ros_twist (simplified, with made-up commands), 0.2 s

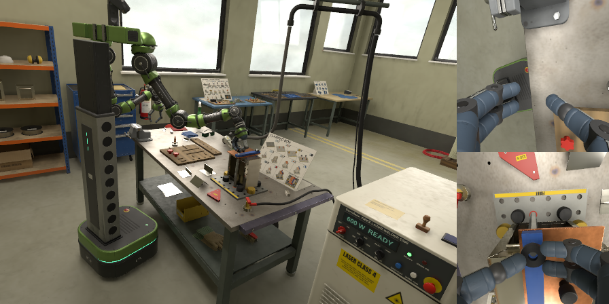R 374 -750 1009, 0 0 -100, 23 97 0, 15, tips 0 -16 129, 12 16 131, -12 17 131. L 444 160 972, -26 13 -96, 85 -43 -29, 30, tips 0 24 146, 12 -23 147, -12 -23 147. Base. Camera -952 -1634 1617, 75 55 -36, 62 -78 10

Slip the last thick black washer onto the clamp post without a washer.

right_twist: {linear: {x: -0.004, y: 0.001, z: -0.021}, angular: {x: 0.00, y: 0.00, z: 0.00}}
right_gripper: {position: 0.000}
right_thumb: {thumb_x: 0.000, thumb_y: 0.000, thumb_z: 0.000}
right_index: {index_x: 0.000, index_y: 0.000, index_z: 0.000}
right_middle: {middle_x: 0.000, middle_y: 0.000, middle_z: 0.000}
left_twist: {linear: {x: 0.000, y: 0.000, z: 0.000}, angular: {x: 0.00, y: 0.00, z: 0.00}}
left_gripper: {position: 0.030}
left_thumb: {thumb_x: 0.000, thumb_y: 0.000, thumb_z: 0.000}
left_index: {index_x: 0.000, index_y: 0.000, index_z: 0.000}
left_middle: {middle_x: 0.000, middle_y: 0.000, middle_z: 0.000}
cmd_vel: {linear: {x: 0.000, y: 0.000}, angular: {z: 0.00}}
